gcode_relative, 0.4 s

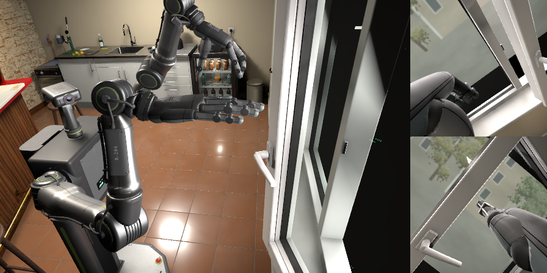R 717 -331 1575, 56 -1 -83, 83 8 55, 33, tips 66 124 89, 31 166 121, 5 183 121, -21 172 115, -48 146 102. L 676 7 1617, 0 0 -100, -100 0 0, 114, tips 18 13 147, 25 -124 148, 5 -124 149, -15 -125 145, -33 -123 122. Camera 811 -850 1917, -19 83 -53, 98 18 -7

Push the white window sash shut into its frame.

T1 G91 G1 X14.2 Y51.9 Z-76.1 A2.1 B-10.6 C3.9 S33.4
